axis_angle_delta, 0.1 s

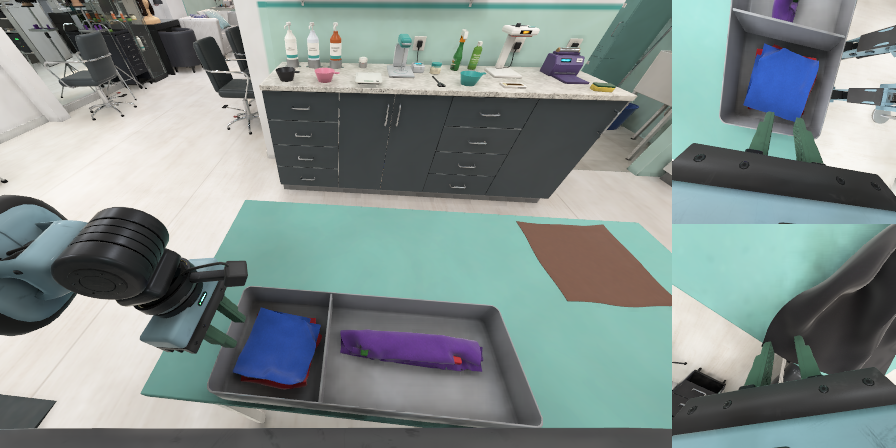R 183 -720 837, 1 -1 -100, 72 -69 1, 30. L 326 167 953, 0 -25 -97, -99 11 -3, 28. Base. Head 0 46. Camera 179 0 1347, 70 0 -72, 0 -100 0

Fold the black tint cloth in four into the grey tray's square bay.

right position: 0.0 0.0 -0.3
